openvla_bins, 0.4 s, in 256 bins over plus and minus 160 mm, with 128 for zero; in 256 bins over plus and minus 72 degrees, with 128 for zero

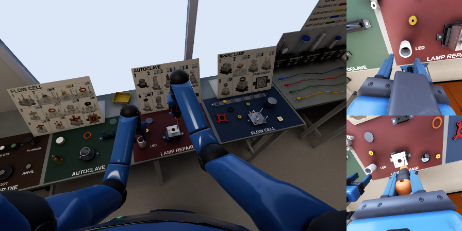R 23 -14 827, 0 57 82, 99 -14 9, 32. L -184 115 892, 0 57 82, 99 9 -6, 56. Base. Camera 910, 0 -57 -82

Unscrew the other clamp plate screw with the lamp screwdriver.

128 123 122 128 151 162 1 128 128 128 128 128 128 152 128 128 128
